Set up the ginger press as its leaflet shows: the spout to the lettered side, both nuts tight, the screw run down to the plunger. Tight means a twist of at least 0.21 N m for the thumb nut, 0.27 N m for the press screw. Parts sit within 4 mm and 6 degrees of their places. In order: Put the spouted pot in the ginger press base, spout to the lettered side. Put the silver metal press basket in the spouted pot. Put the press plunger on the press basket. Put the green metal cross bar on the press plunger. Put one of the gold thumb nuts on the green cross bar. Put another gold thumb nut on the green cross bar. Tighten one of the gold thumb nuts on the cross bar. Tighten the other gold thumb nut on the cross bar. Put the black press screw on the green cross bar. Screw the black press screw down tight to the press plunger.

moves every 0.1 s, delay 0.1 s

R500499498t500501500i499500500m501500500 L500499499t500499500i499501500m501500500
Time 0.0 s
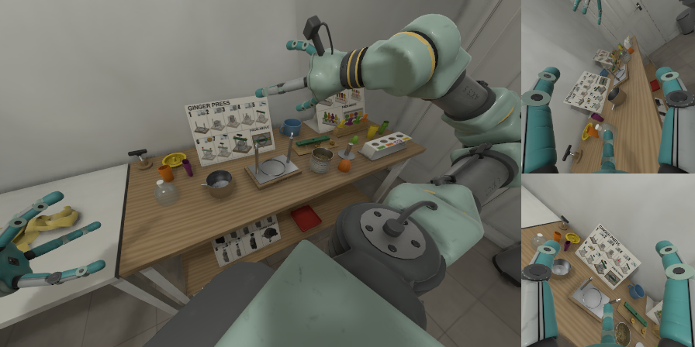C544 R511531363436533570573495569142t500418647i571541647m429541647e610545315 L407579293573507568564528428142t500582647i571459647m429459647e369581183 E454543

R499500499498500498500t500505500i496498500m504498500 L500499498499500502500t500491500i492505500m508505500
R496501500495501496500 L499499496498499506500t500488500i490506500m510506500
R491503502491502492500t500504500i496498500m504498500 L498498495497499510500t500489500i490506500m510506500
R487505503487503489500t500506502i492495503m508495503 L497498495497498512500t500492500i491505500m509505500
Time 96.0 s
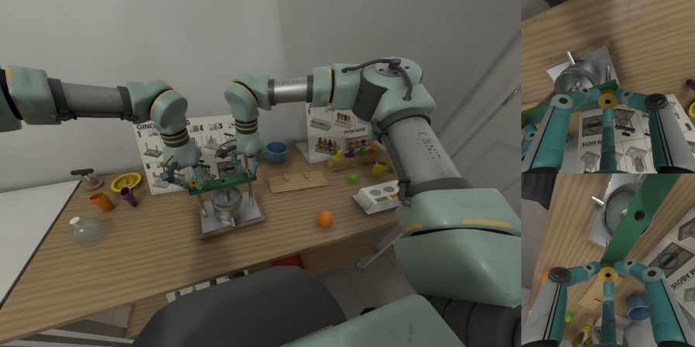C544 R486595354500600499488501599023t500480646i517508646m483511645e554527334 L445595340500600500406500467024t500519646i517489646m482490646e400516289 E484543

R500498499501566500500 L500498498500563500500
R500498498501567500500 L500498498500564500500
R500498498500567500500 L500498498500565500500t500491496i489509494m513506494
R500498498500567500500 L500498498500565500500t500489496i487510493m514507493e502500501
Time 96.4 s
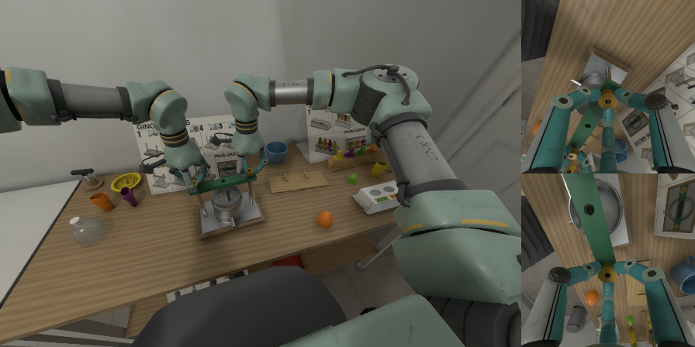C544 R486595354500600500561500579023t500480646i517508645m483510645e555530335 L445595340500600500408500540024t500519646i517489646m482490646e399516289 E484543

R500498498500567500500 L500498499500564500500t500488495i485511492m516508492
R500498498500567500500 L500498499500564500500
R500498498500567500500 L500498499500564500500t500488494
R500498498500566500500 L500498498501565500500i486512491
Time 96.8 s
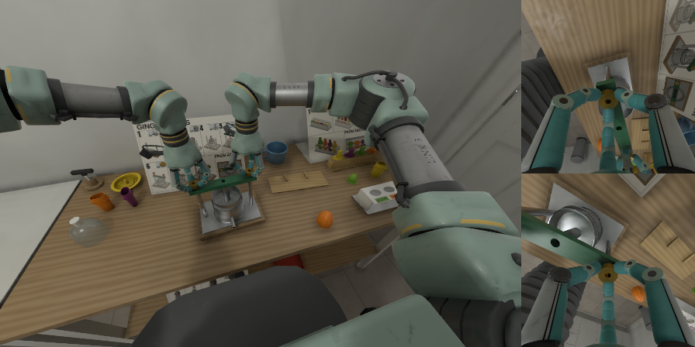C544 R487595354499600500599501511023t500480646i517509645m483510645e555533336 L445595340500600500462500592023t500519646i517489646m483490646e400516289 E484543

R500498498500566499500 L500498498501565500500
R500498498500566499500 L500498498500564500500
R500498498500567500500i484494492m513489492e497514503 L500498499500564500500
R500498498500567500500 L500498499500564500500
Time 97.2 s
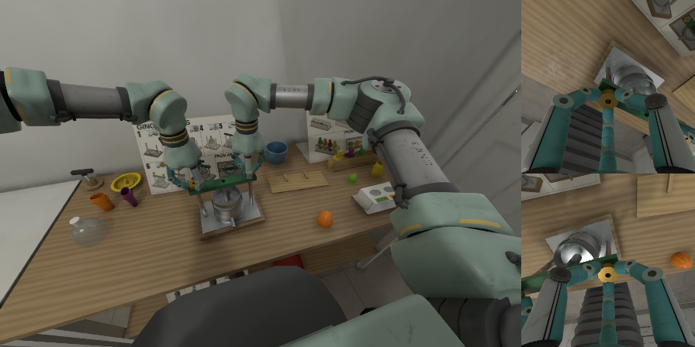C544 R487595354500600500578500438023t500480646i517509645m483510645e555536336 L445595340500600500536500593023t500519646i517490646m483490645e400516289 E484543

R500498498500567500500 L500498499500565499500
R499498498500567500500 L500498499500564500500
R499498498500567500500 L500498499500564500500
R499498498500566500500 L500498498500564500500
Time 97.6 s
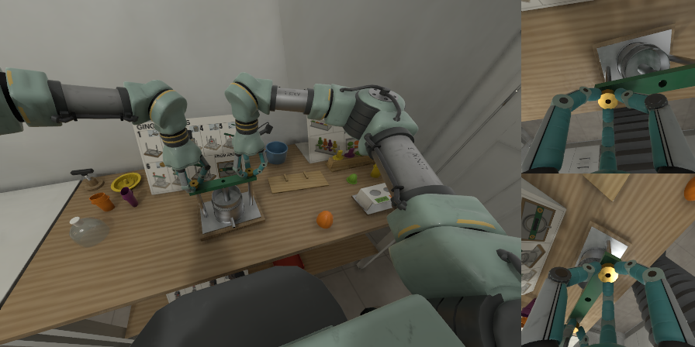C544 R487595354500600500510500400023t500480646i517509646m483510645e555541337 L445595340500600500591500542023t500519646i517490646m483490646e399517289 E484543

R499498498500566499500 L500498498500565500500
R499498499500566499500e494517502 L500498498500565500500
R499498499500567500500 L500498498500564500500
R499498499500567500500 L500498498500564500500
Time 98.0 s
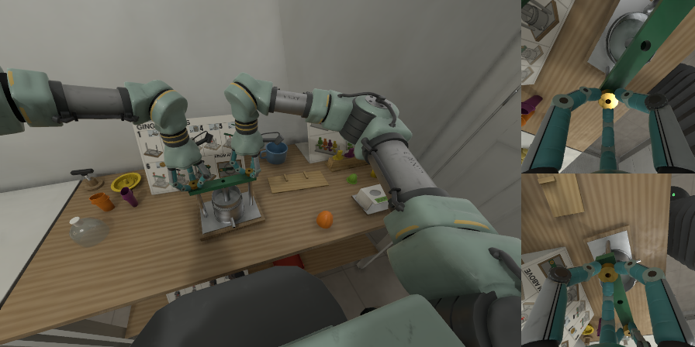C544 R487595354500600500436500423023t500480646i517509646m483510645e554546338 L445595340500600500595500467023t500519646i517490646m483490645e399517289 E484543

R499498499500567500500 L500498498500564500500
R499498499500567500500 L500498498500565500500
R500498499501565500500 L500498498500563500500
R500498499501558500500 L500498498500556500500
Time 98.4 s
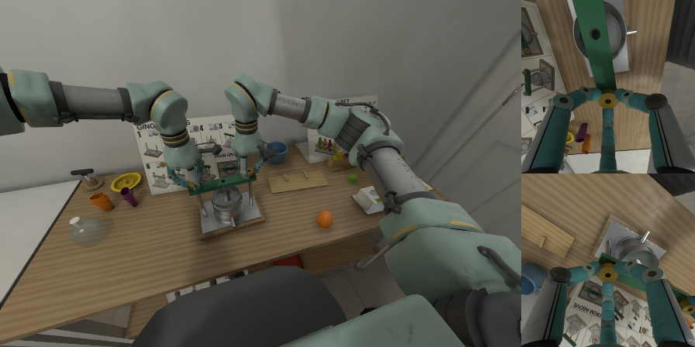C544 R487595354500600499400500492023t500480646i517509646m483510645e553551338 L445595340500600500546500411023t500519646i517490646m483490645e399517289 E484543

R500498499500547500500 L500498498500545500500
R500497499500530500500 L500498498500529500500
hold
hold
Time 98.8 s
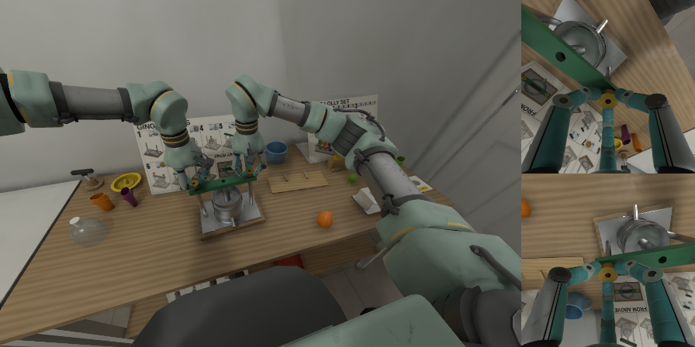C544 R487595354500600499409500542023t500480646i517509646m483510645e553554338 L445595340500600500498500400023t500519646i517490646m483490645e399517289 E484543

hold
hold
R500498499500493500500t500507497i492496496m507495496 L500498498500493500500t500494497i493506496m508505496
R500498499500484500500t500499500i499500500m501500500 L500498498500484500500t500500501i499500500m501500500
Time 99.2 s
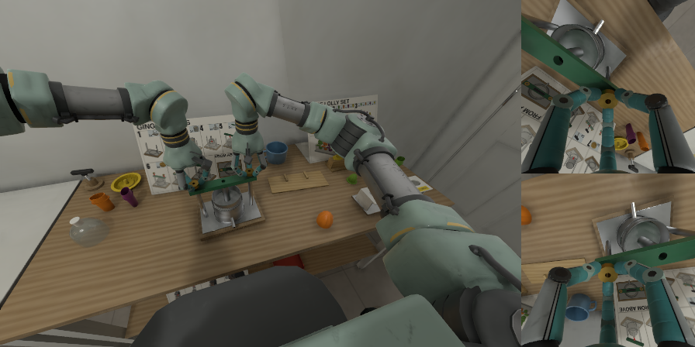C544 R487595354500600500410500543023t500480646i517509646m483510645e553554338 L445595340500600500496500400023t500519646i517490646m483490645e399517289 E484543

R500498499500465500500t500498500i501501500m499501500 L500498498500467500500t500502500i501499500m499499500
R500498499500448500500t500498500i502501500m498502500 L500498498500451500500t500503500i502498500m497499500e504499502
R500498498500437500500t500497500i503501500m497503500 L500498499500439500500t500504499i502498499m496499499
R500498498500433500500t500496500i504501500m497502500 L500498499500435500500t500504500i503498500m496499500
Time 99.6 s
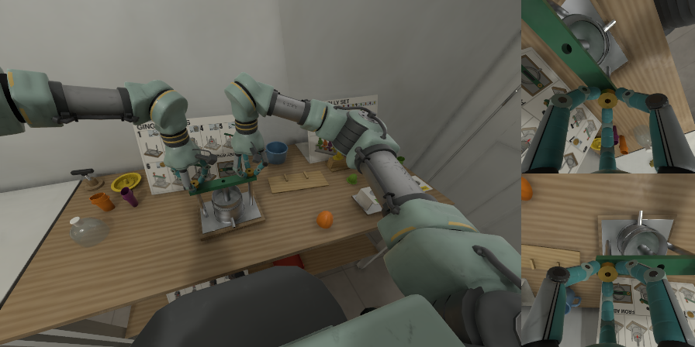C544 R486595354500600500400500501028t500477646i518511646m481511646e553550338 L445595340500600500537500407028t500522646i520489646m481488646e400517289 E484543

R501499498500432500500t500497500m498501500 L500499499500434500500m498499500
R500499498500431500500i503501500m498501500 L500499499500434500500i502499500m498499500
R500499499500431500500t500499500i502501500e500489499 L500499499500434500500t500502500i502499500m498499500
R500499499500431500500t500499500i502501500 L500499498500434500500m498499500
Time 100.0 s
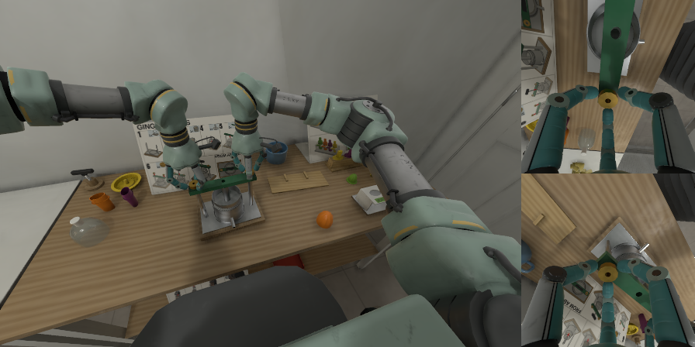C544 R486595354501600500430500428035t500474646i522512646m478512646e554544338 L445595340500600499592500460034t500525646i522487646m478487646e400517289 E484543

R501499499500431500500i501501500m499501500 L500499498500434500500m498499501
R501499498500431500500m499501501 L500499498500434500500t500501501
R500498498500431500500 L500499499500434500500
R500498498500431500500 L500499498500433500500
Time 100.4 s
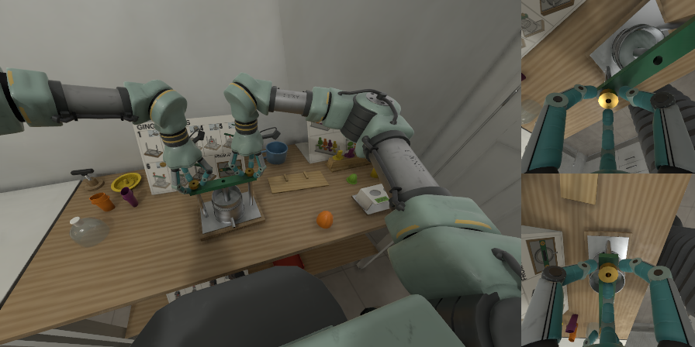C544 R487595354501600500505500400038t500473646i523513646m477513646e555540337 L445595340501600499593500537038t500527646i523487646m476486646e399517289 E484543

R500498499500431501500 L500499498500433500500e503499501
R500499498500431500500 L501498498500434500500
R500499498500432500500t500499500 L501498499500434501500
R501499498500431500500 L501498499500434501500
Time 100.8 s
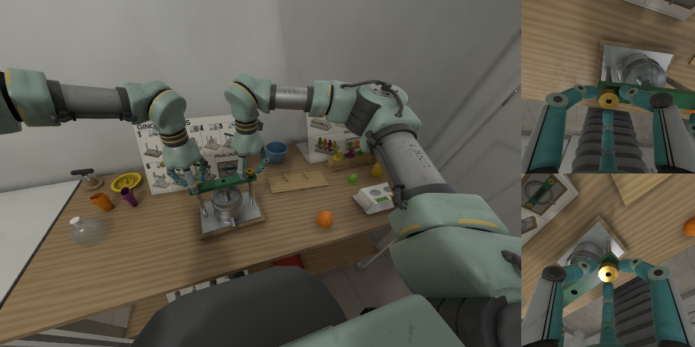C544 R487595354500600500577500436038t500473646i523513646m476514647e555535336 L445595340501600500539500592039t500527647i523487646m476486646e400516289 E484543

R500498499500431500500 L500499499500434501500
R500498499500431500500 L500499499501434500500
R500498499500432500500 L500499499501434500500
R500499499500431500500 L500498498500434500500
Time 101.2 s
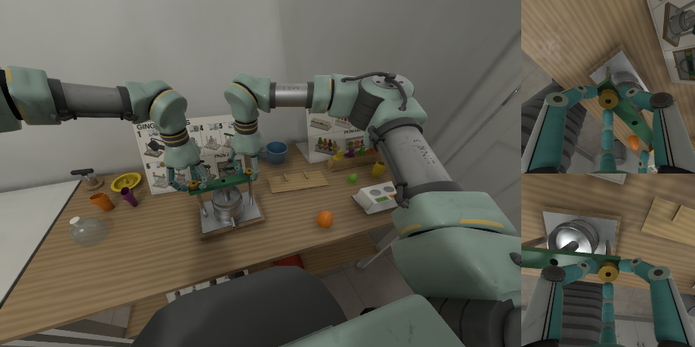C544 R486595354500600500600500502039t500472646i523513646m476514647e554532336 L445595340500600500472500596039t500527647i523487646m476486646e400516289 E484543

R500499499500431500500e498496499 L500498498500434500500
R501499498500431500500 L500498499500433500500
R501498499500431500500 L500499499500433500500
R501498499500431500500 L500499499500434500500
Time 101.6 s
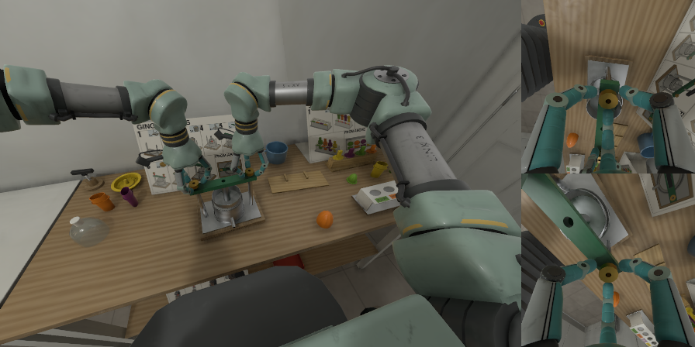C544 R487595354500600500559500581039t500472646i523513646m476514647e554529335 L445594340500600500408500539039t500527647i523487646m476486646e400516289 E484543

R500498499499431500500 L500499498500434500500
R500499499500433500500 L500499498500435500500
R500499498500441500500 L500499498500442500500
R500499498500451500500 L500499499500453500500e504499502
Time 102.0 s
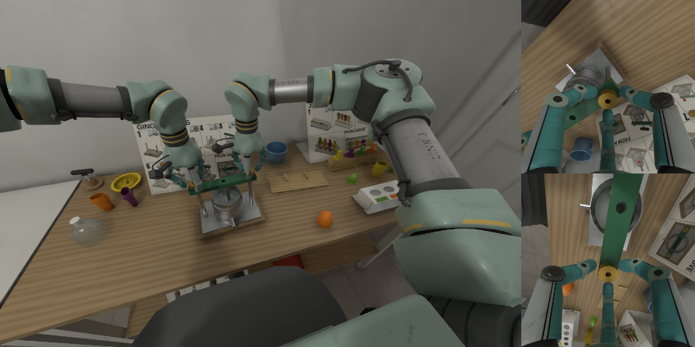C544 R487594354500600500492500600039t500472646i523513646m476514647e554527334 L445595340500600500404500472039t500527647i523487646m476486646e400516289 E484543

R500498498500469500500 L501499499500471500500
L500498499500486500500
hold
hold
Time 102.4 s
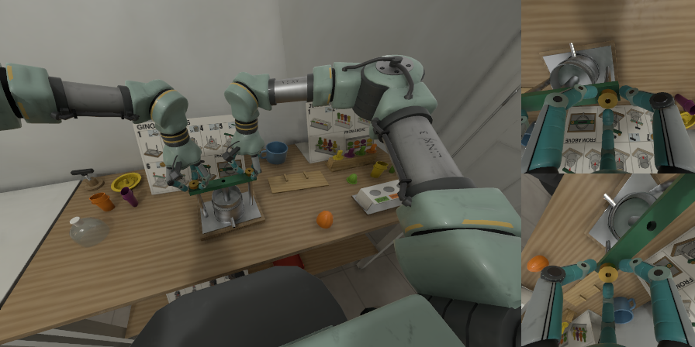C544 R487594354500600500449500586039t500472646i523513646m476514647e554526334 L445595340500600500425500434039t500527647i523487646m476486646e401515289 E484543

R500499499
R500499499500500500500
hold
Rt500508500i496498500m505497500 Lt500494500i496502500m504503500
Rt500509500
Rt500504500
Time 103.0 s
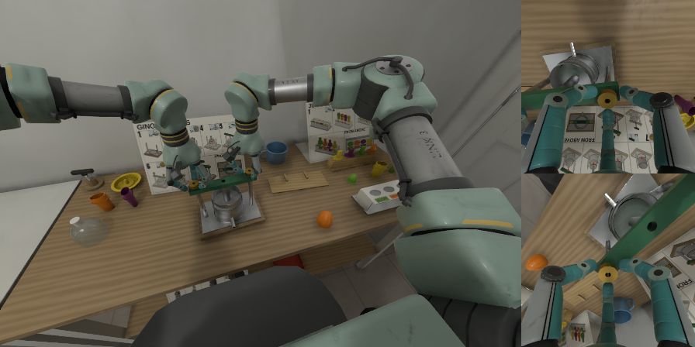C544 R487595354500600500449500586034t500476646i522513646m478513647e554526334 L445595340500600500425500434035t500525647i522487646m477487647e401515289 E484543

Rt500504500i496498500m505497499 Lt500495500i496502500m504502500
Rt500499500m504498500 Li496502500m504502500
Rt500501500i499500500m502499499 Lt500499500i498501500m502501500
Rt500504498i495497498m507496497 Lt500496498i495503498m505503498
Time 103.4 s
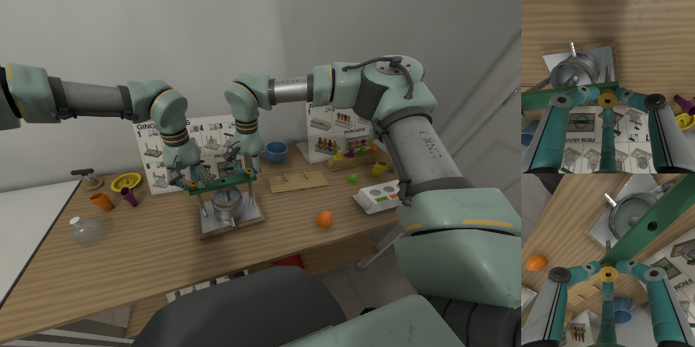C544 R487595354500600500449500586026t500479646i518510646m482510647e554526334 L445594340500600500425500434026t500520647i519489647m482490647e401515289 E484543

Rt500509496i491495495m511494494 Lt500492496i491505495m509505495
Rt500510496i488493494m513492493 Li491506495
Ri490494495m512493494
R500498498500507500500 L500499499501507500500t500492496i490506495m509505495
R500498498500520500500 L500499499501519500500t500491496i489506495m510506495
R500498498500537500500 L500499499500535500500i489507495
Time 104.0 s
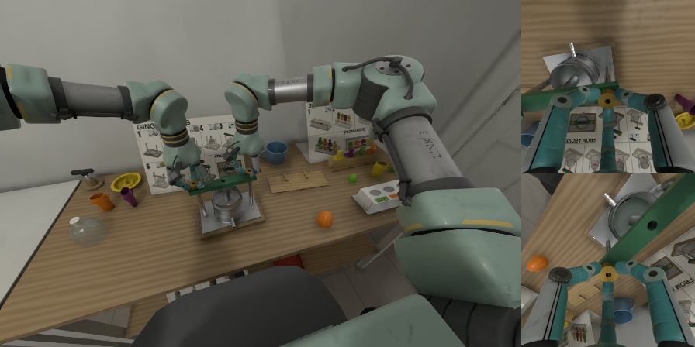C544 R487595354500600500456500590024t500481646i517510646m483510646e554526334 L445595340500600500420500440024t500519646i518489646m483490646e400515289 E484543

R500498498500552500500 L500498499500549500500
R500498499500561500500 L500498499500559500500
R500498499500566500500 L500499498500563500500
R500498499500567500500i488494494m512492494e499511503 L500499498500565500500t500490495i488508493m512506494
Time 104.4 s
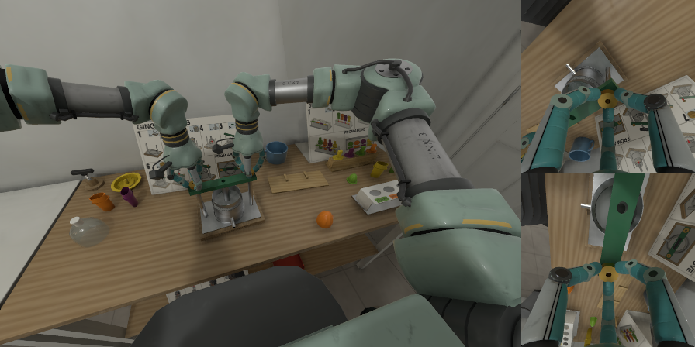C544 R487595354500600499521501598024t500481646i518510646m483510646e554528334 L445595340500600500400500499024t500519646i518489646m482490646e400516289 E484543

R500499499500567500500t500510495i487494493m514492492 L500499498500565500500t500488494i486509492m513507493
R500499499500567500500t500512494i485493492m515491491 L500498499500565500500t500487494i485510491m515508492
R500498499501568499500i484493492m516491491 L500498499500565500500i485510492
R500498499501568499500 L500498498500565500500m516508492
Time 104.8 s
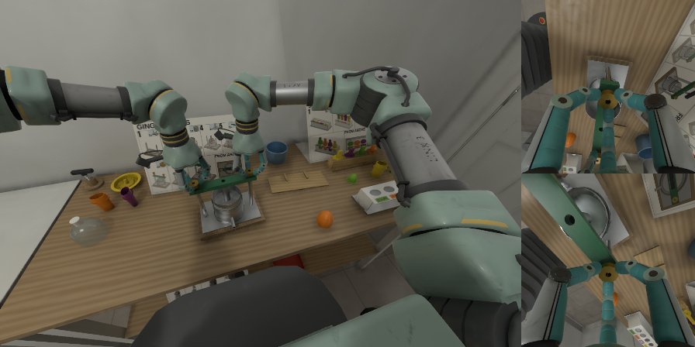C544 R487595354500600499585501553023t500481646i517510645m483510646e555531335 L445595340500600500428500569023t500519646i517489645m482490646e400516289 E484543

R500498499501568500500 L500498498500565500500
R500498499500567500500 L500498498500565500500
R500498499500567500500 L501498498500565500500
R501498499500568500500e499514503 L500498498500565500500
